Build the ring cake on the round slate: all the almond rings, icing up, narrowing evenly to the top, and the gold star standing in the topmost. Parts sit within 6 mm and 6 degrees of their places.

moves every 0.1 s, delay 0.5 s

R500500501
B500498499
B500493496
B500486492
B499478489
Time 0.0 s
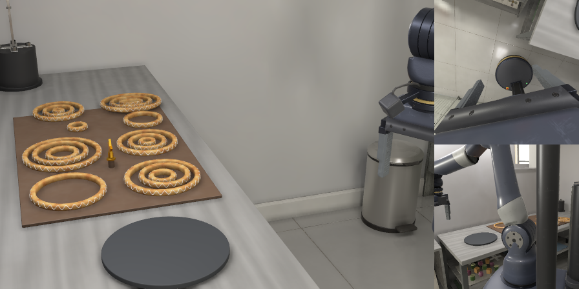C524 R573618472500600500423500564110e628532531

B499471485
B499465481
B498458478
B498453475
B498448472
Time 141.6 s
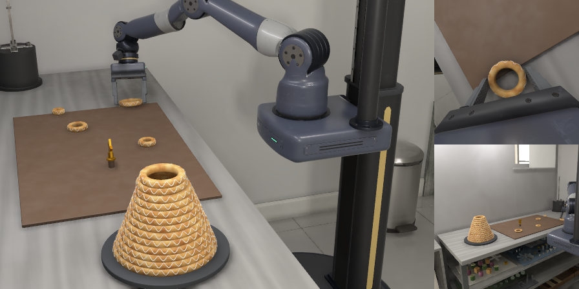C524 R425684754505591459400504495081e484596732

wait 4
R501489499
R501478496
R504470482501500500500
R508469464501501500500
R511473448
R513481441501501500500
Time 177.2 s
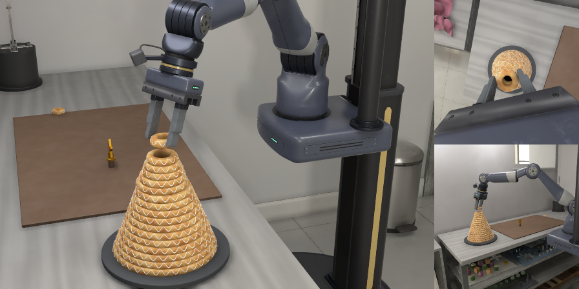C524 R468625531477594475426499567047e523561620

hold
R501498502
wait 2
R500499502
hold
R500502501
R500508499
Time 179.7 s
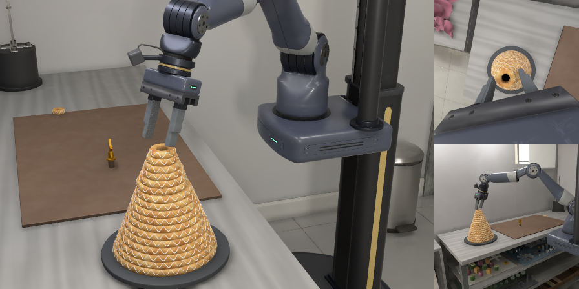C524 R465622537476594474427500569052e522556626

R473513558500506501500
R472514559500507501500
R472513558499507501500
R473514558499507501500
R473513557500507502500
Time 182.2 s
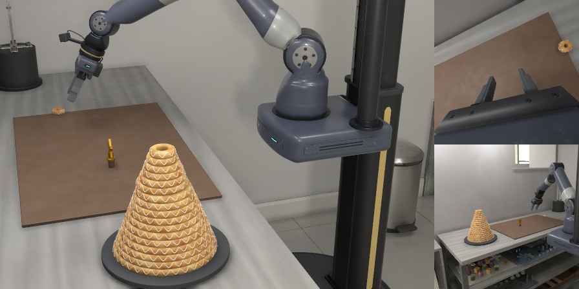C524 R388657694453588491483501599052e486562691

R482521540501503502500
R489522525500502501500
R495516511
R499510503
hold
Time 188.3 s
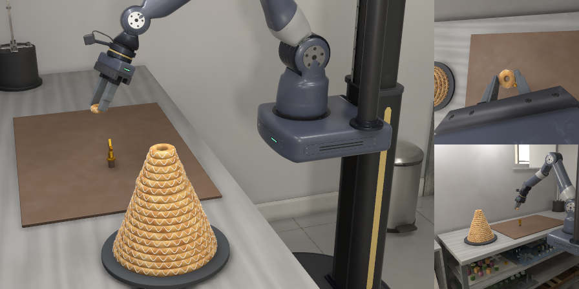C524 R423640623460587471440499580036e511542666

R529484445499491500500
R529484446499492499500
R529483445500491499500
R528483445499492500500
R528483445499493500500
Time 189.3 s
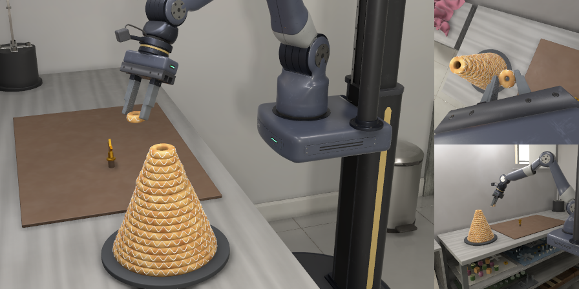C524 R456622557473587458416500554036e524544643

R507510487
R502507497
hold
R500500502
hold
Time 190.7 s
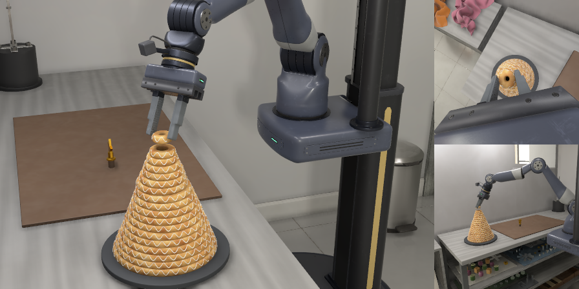C524 R469622531477587456411500546036e525553629

R499511501
R500506501500499500513
R501502501
hold
hold
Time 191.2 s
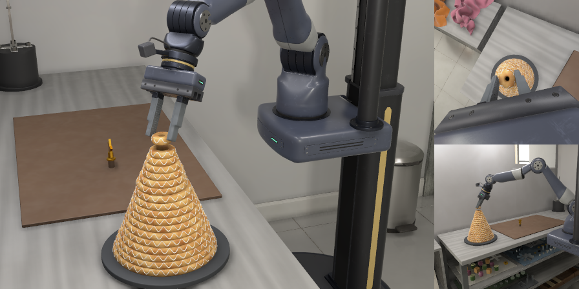C524 R468623531477587456411500546036e524553629

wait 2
R500489501
R499479504500500500475
R492476521500497500500
R485481539501494500500
R479492552502492499500
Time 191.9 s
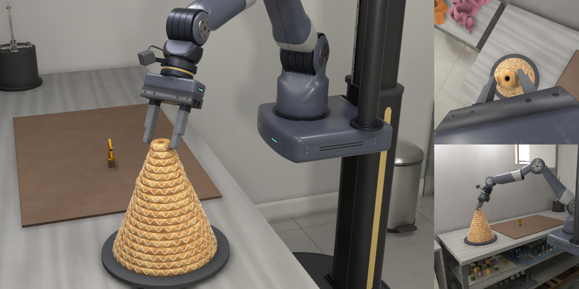C524 R468626531478587455411500545049e524554628

R477505558503489499500
R477516558503488499500
R477521559503487499500
R478523557503486499500
R478524557503486500500
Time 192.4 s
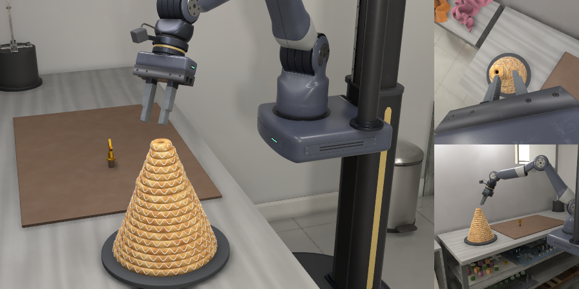C524 R462617546481587455408500538024e523547638

R478524556504486500500
R478525558504485500500
R478525558504485500500
R478525558504486500500
R477525557504486501500
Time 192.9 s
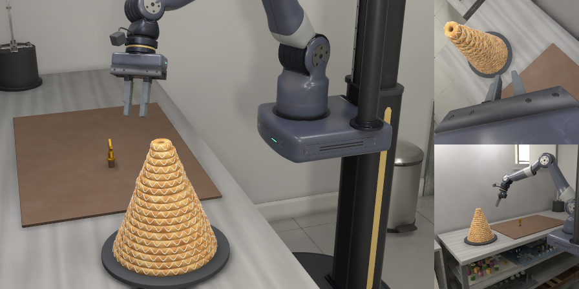C524 R451627574493590456401500516024e517544649

R477525557503487501500
R478527556503489501500
R479528553503491501500
R484529540502493500500
R490528525501496500500
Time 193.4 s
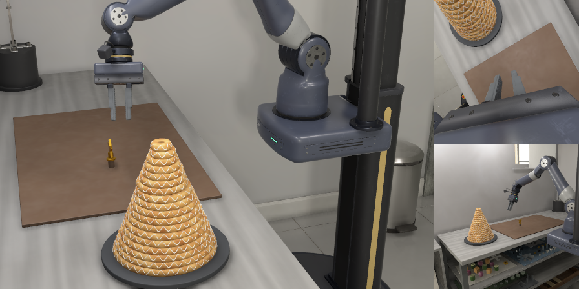C524 R438641605504592462401500489024e506548657

R496520512
R500509504
R501503500
hold
hold
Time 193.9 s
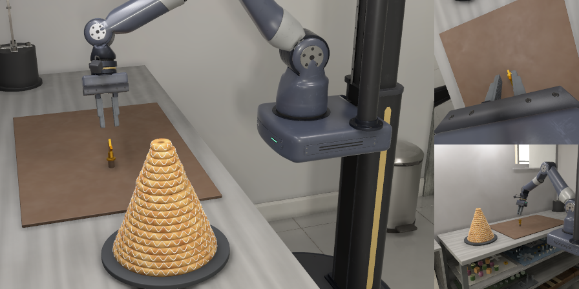C524 R427657631510594466404500472024e493556666

R501499501
hold
hold
hold
hold
R501499500
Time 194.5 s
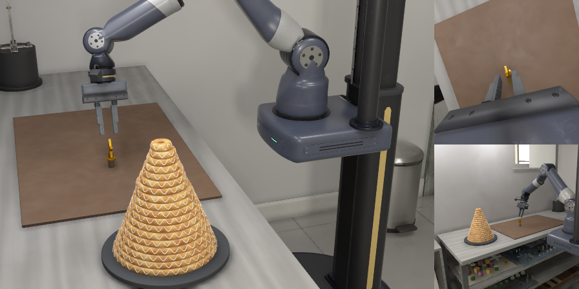C524 R427661633510594467404500471024e490559667

R502499499
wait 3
R501507500500499500500
R501514499
R501518500
R501519501
R501515501
R501508500
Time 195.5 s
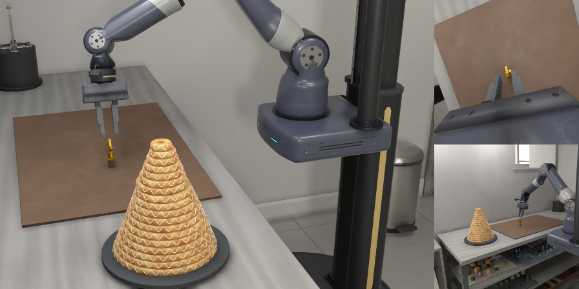C524 R427663632510594467404500471024e489559666

R501503500
hold
hold
R500499501500500501476
hold
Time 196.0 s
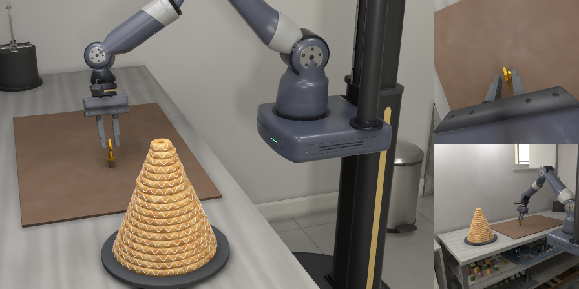C524 R427671632511594467404500470024e486563666

hold
hold
hold
hold
hold
hold
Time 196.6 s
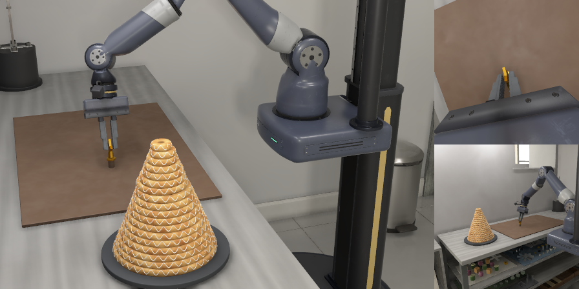C524 R427671632510594467404500470006e486563665

R501489500
R501478500
R501468501
R503462497
R513461474500505499500
R523463449500510499500
R525466442500512500500
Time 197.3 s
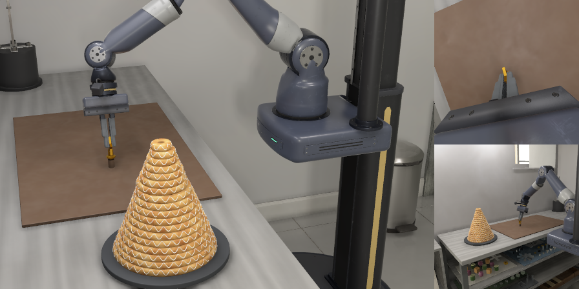C524 R427668632510594467404499471005e487562666

R523468447500512500500
R522468450499512500500
R522468449499513500500
R522468450499513500500
R522468450499514500500
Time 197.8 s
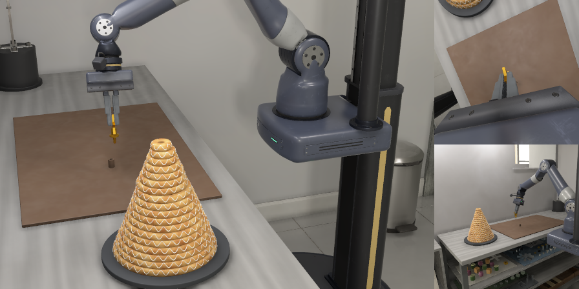C524 R433649617507594467402500480005e498553662

R522467449500514500500
R522468449500514500500
R522468450499513500500
R522468449499513500500
R522469449499513500500
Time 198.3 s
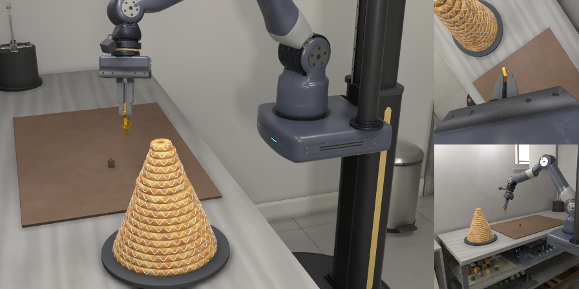C524 R445631588498594466400500505005e511546653

R522471449499512500500
R523473448499510500500
R522480450500508500500
R518496461500506500500
R512510474499504500500
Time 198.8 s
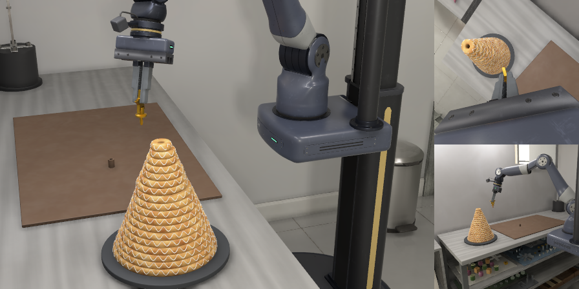C524 R458612557488594468405499533005e520547640

R505512489
R501508498
R500503502
hold
hold
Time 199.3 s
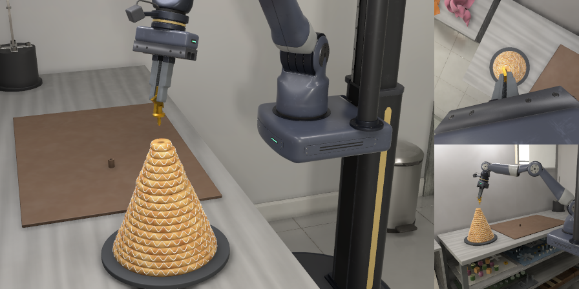C524 R468606534484594470411499545005e521557625

hold
hold
hold
R500499502
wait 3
R500504500
R500510499
R500513499
R500512501
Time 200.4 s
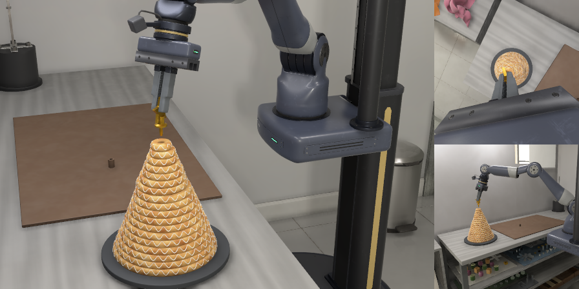C524 R469609532484594470411500546005e521559623

R500511502
R501507502
R501503501
hold
hold
hold
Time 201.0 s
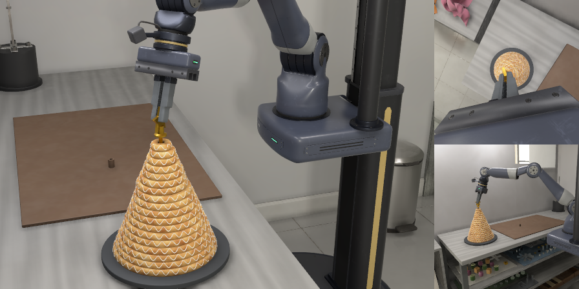C524 R468615532484594470411500546005e521560623

R500499502500500500518
hold
hold
R501499501
hold
hold
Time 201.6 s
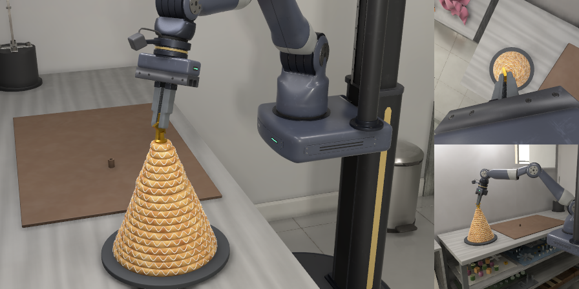C524 R468617532484594470411500546005e521560623

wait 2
R501489501
R501477502
R502467504
R504461508
R510452519
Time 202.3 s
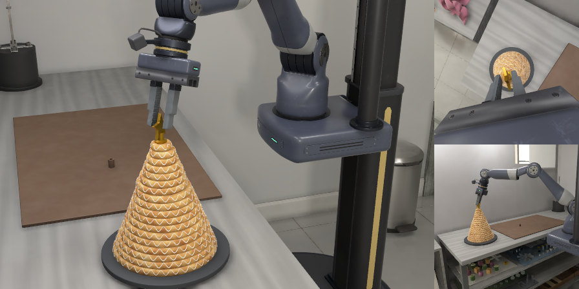C524 R468617532484594470411500546023e521560623

R515447529
R518447534
R518455533
R514466525
R509478517
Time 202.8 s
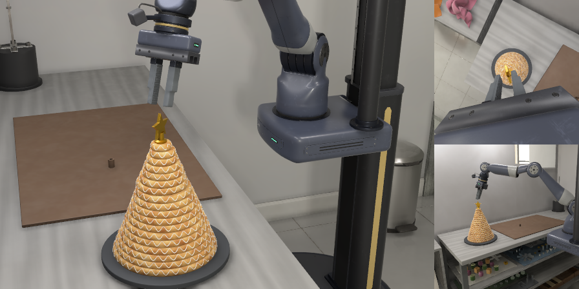C524 R469604533484594470411500546023e522558624

R504491508
R501497503
hold
hold
hold
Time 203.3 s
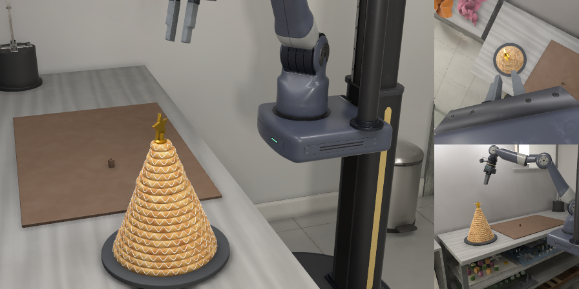C524 R477579548484594469411500546023e529545637

hold
hold
hold
hold
hold
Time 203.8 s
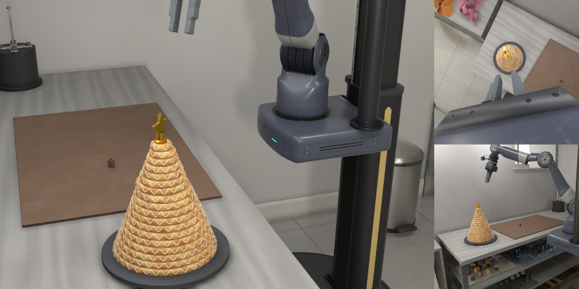C524 R478576550484594470411500546023e530544638

hold
hold
hold
hold
hold
